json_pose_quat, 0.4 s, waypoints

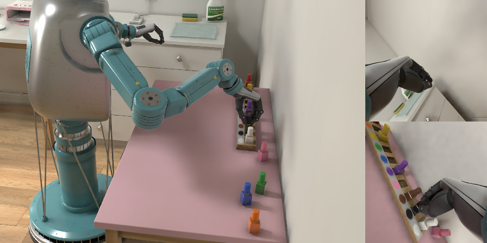R 547 -425 834, 5 -12 -99, 100 -4 5, 9, tips 14 34 124, 21 60 126, 4 58 125. L 476 337 854, 71 1 -71, -71 -1 -71, 0, tips 14 -43 124, 21 -53 125, 4 -49 125. Base. Camera -112 -1529 1560, 31 81 -51, 94 -34 3
{"right": {"position": [0.547, -0.425, 0.834], "rotation": [0.061, 0.722, 0.688, -0.025], "gripper": 0.009, "thumb": [0.014, 0.034, 0.124], "index": [0.021, 0.060, 0.126], "middle": [0.004, 0.058, 0.125]}, "left": {"position": [0.476, 0.337, 0.854], "rotation": [0.272, -0.658, 0.648, -0.270], "gripper": 0.000, "thumb": [0.014, -0.043, 0.124], "index": [0.021, -0.053, 0.125], "middle": [0.004, -0.049, 0.125]}, "base": [0.000, 0.000, 0.000]}

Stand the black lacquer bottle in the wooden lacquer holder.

{"right": {"position": [0.548, -0.431, 0.832], "rotation": [0.010, 0.724, 0.690, -0.003], "gripper": 0.000, "thumb": [0.015, 0.051, 0.119], "index": [0.021, 0.048, 0.122], "middle": [0.005, 0.053, 0.123]}, "left": {"thumb": [0.013, -0.045, 0.123], "index": [0.021, -0.051, 0.124]}}
